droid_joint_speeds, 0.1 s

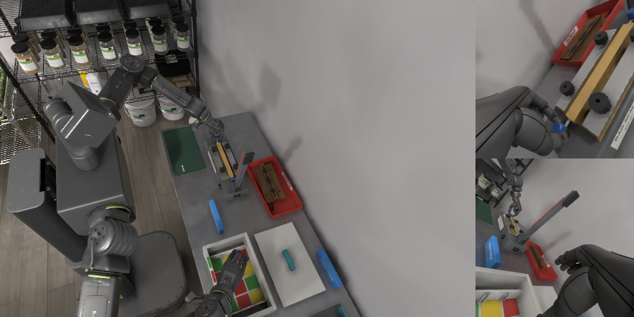R joints 118 118 -120 126 124 -47 -55, 366 -339 1042, 31 33 -89, 61 65 45, 81, tips 13 -11 103, 18 89 104, 3 89 105, -11 90 102, -24 88 86. L joints 97 66 -118 110 61 -36 38, 520 268 932, 0 0 -100, -94 35 1, 3, tips 13 -29 104, 15 -51 105, 6 -38 52, -8 -35 47, -18 -35 43. Torso joints 754. Base. Camera 232 -575 1978, 26 54 -80, 93 -35 7

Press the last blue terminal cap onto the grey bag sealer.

[0.00, -0.01, 0.00, 0.00, 0.00, 0.01, 0.01, 0.00, 0.000, 0.000, 0.000, 0.000, 0.000, 0.000, 0.000, 0.000, 0.000, 0.000, 0.000, 0.000, 0.000, 0.000, 0.000, 0.00, 0.00, 0.00, -0.01, 0.01, 0.01, -0.01, 1.00, -0.010, 0.065, 0.020, 0.001, -0.071, 0.025, 0.000, 0.000, 0.000, 0.000, 0.000, 0.000, 0.000, 0.000, 0.000, 0.000, 0.000, 0.000, 0.00]
